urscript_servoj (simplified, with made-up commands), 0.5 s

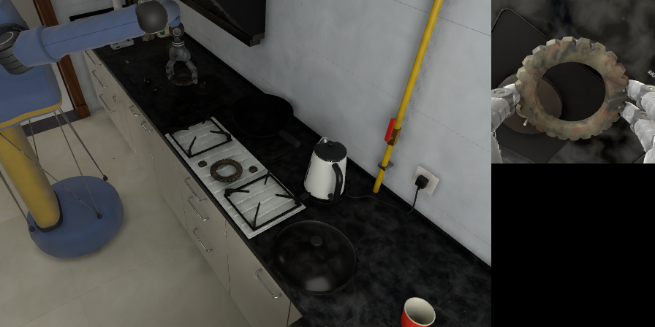R joints 107 29 -115 102 -72 11 32, 771 -127 91, 0 -1 -100, -63 78 0, 122, tips 0 -74 177, 15 70 178, -15 71 179. Torso joints 662. Base. Camera 208 -1867 1114, 35 65 -68, 88 -48 -1
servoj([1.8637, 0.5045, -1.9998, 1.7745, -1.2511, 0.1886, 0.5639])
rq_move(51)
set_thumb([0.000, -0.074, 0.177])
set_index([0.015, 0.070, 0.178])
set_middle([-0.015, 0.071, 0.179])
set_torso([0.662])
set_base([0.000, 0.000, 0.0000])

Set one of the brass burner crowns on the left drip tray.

servoj([1.8226, 0.3001, -1.9558, 1.6336, -1.2510, 0.2135, 0.6402])
rq_move(76)
set_thumb([0.000, -0.044, 0.178])
set_index([0.015, 0.047, 0.179])
set_middle([-0.015, 0.047, 0.180])
set_base([0.000, 0.000, 0.0001])
